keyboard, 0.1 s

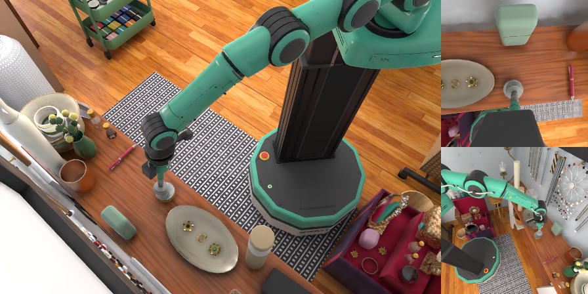R -194 867 358, -16 98 -8, -76 -7 65, 40. Camera 918, -2 87 49, 100 3 0

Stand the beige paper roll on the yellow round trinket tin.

> r3
